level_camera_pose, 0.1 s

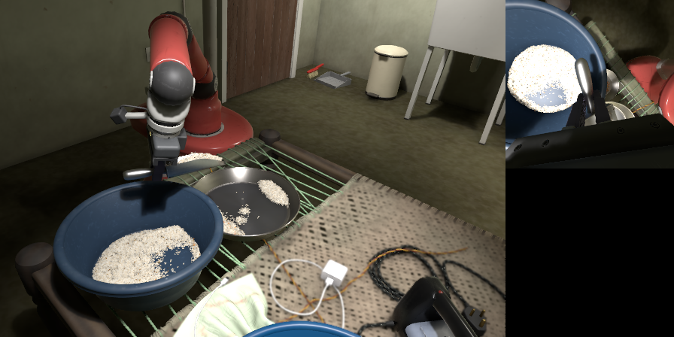R -187 446 668, -25 95 17, -31 -25 92, 16. Camera 625, 3 54 84, 100 -5 0
R453611417475595517469475592016

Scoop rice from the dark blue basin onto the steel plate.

R456611425478595524485473595000
